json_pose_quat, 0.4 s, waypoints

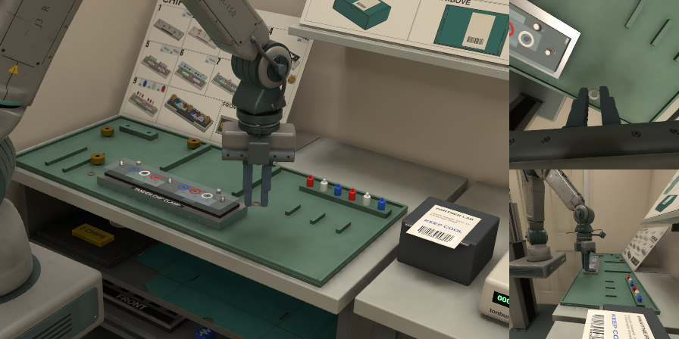R 426 -219 79, 1 -1 -100, 54 -84 1, 14. Camera -498 -769 620, 78 47 -42, 53 -85 4
{"arm": {"position": [0.426, -0.219, 0.079], "rotation": [0.004, 0.960, 0.279, 0.002], "gripper": 0.014}}

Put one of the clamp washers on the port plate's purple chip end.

{"arm": {"position": [0.444, -0.147, 0.073], "rotation": [0.002, 0.960, 0.279, 0.002], "gripper": 0.012}}
